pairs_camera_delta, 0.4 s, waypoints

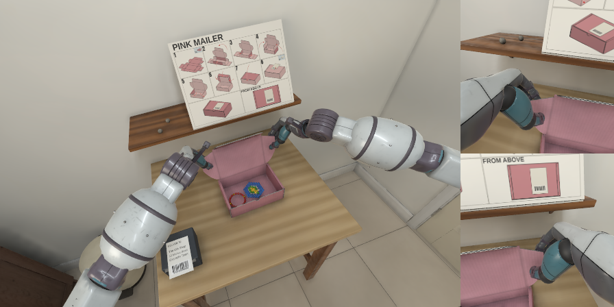R 177 -49 871, -46 59 67, 8 -72 69, 24, tips 22 34 153, 30 80 154, 6 78 155. L -99 36 820, 49 27 83, 69 46 -55, 25, tips 21 -34 153, 30 -80 154, 6 -79 154. Base. Camera 1551, -11 -69 -71

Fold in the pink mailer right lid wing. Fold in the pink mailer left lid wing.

R: position x=+0 y=+0 z=+0 rotation rx=+0.0 ry=+0.0 rz=-0.1 grip=-13 thumb thumb_x=+0 thumb_y=+7 thumb_z=+0 index index_x=+0 index_y=-8 index_z=+0 middle middle_x=+0 middle_y=-8 middle_z=+0 | L: position x=+0 y=+0 z=+0 rotation rx=+0.0 ry=+0.1 rz=+0.1 grip=-13 thumb thumb_x=+0 thumb_y=-6 thumb_z=+0 index index_x=+0 index_y=+6 index_z=+0 middle middle_x=+0 middle_y=+8 middle_z=+0 | base forward=+0 left=+0 turn_left=+0.0
